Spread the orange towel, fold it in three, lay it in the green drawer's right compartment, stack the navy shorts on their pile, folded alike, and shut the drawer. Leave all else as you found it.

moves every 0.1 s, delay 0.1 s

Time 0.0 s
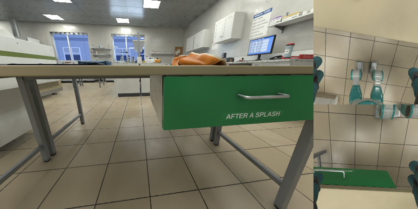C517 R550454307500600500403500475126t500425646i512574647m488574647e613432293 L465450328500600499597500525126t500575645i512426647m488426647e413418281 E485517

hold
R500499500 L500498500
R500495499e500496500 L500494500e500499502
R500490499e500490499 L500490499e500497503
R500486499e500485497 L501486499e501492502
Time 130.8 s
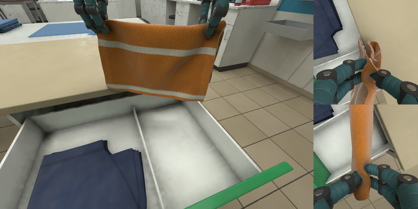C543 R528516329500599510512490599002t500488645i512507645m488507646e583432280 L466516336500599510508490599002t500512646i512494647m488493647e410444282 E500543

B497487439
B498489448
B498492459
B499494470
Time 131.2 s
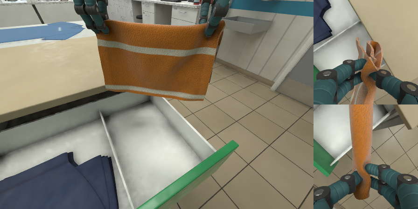C543 R528516329500599510512490599002t500488644i512507645m488507646e583432280 L466516336500599510508490599002t500512646i512494647m488493647e410444282 E500543

B499496483
hold
hold
hold
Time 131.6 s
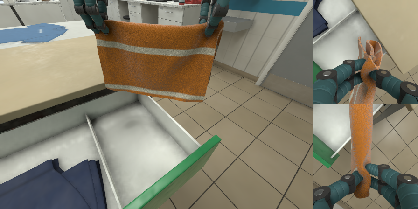C543 R528516329500599510512490599002t500488644i512507645m488507646e583432280 L466516336500599510508490599002t500512646i512494647m488493647e410444282 E500543

hold
hold
hold
E500508
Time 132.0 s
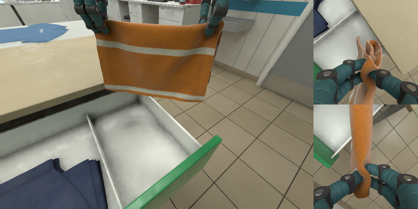C543 R528516329500599510512490599002t500488644i512507645m488507646e583432280 L466516336500599510508490599002t500512646i512494647m488493647e410444282 E500543

E500526
E500544
E500547
hold
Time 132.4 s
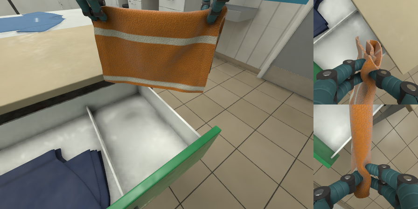C548 R528514330500599510512490599002t500488644i512507645m488507646e583430281 L466515337500599510508490599002t500512646i512494647m488493647e410442283 E500548

hold
hold
hold
hold
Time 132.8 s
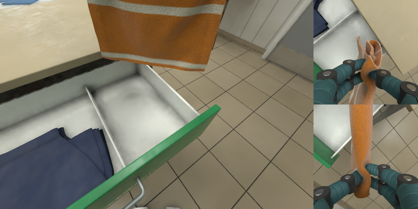C554 R528512331500599510512490599002t500488644i512507645m488507646e583428283 L466512338500599510508490599002t500512646i512494647m488493647e410440284 E500554

hold
hold
R500500498500501500500 L500500501500501501500
R500501496499503500500 L501501502500503501500
R500501495499504500500 L502501504500505502500
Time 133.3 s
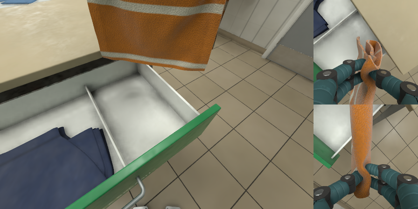C554 R528512330500599510513490599002t500488644i512507645m488507646e583428283 L466512338499599510509490599002t500512646i512494647m488493647e410440284 E500554

R500502493499506500500 L502502506499506503500
R500502490498508501500 L503502507499508503500
R499503488498509501500 L504503508499510504500
R499504488498509501500 L505504508499510504500
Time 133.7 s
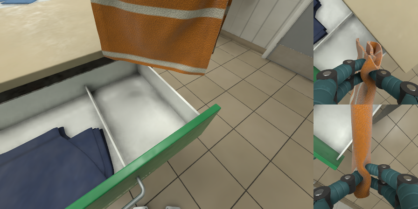C554 R528513327500600508523492597002t500488644i512507645m488507646e584428282 L467513341496600509520492598001t500512646i512494647m488493647e414441286 E500554

R499504488498510500500 L505504508500510504500
R499505488497510500500 L505505508500511504500
R498505488497510501500 L505505508499511505500
R497506488497510501500 L505506508499510505500
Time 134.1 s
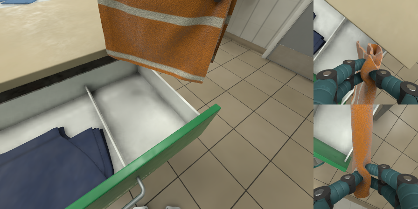C554 R527515321501600504536496593002t500488644i512507645m488507646e584427282 L470515345492599509535494593001t500512646i512494647m488493647e420443288 E500554

R497506489498510501500 L506505507499510504500
R497506489498510500500 L507506506499511504500
R497506489498510500500e496497500 L507506506500511505500
R495506489498509501500 L508506506501510504500
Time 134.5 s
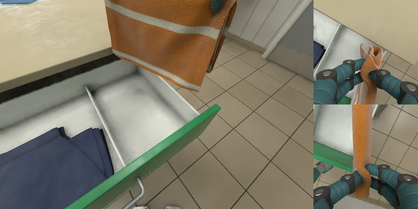C554 R526518316500600501550499586001t500488644i512507645m488507646e584428282 L472518347486599509550499587001t500512645i512494647m488493647e427445290 E500554

R495506489499509501500 L509506506502510503500
R494507488500510500500i500485493 L510508506503510503500
R493507488500510500500 L510508506503510503500
R493508489500509500500 L510508506503510503500
